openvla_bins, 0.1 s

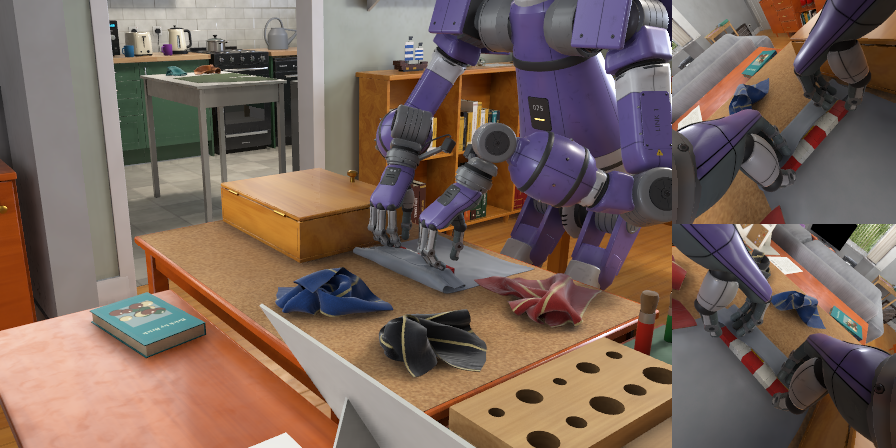R 125 26 1310, 15 91 39, -61 39 -69, 21, tips 15 29 125, 21 65 125, 4 65 125, -13 65 121. L 196 59 1213, 15 91 39, 94 -25 23, 21, tips 15 -29 124, 21 -65 125, 4 -65 125, -13 -65 121. Base. Camera 1239, -1 -95 -30

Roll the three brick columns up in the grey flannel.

127 127 127 128 128 128 57 128 128 128 128 128 128 128 128 128 128 128 128 127 127 127 128 128 128 56 128 128 128 128 128 128 128 128 128 128 128 128 128 128 128
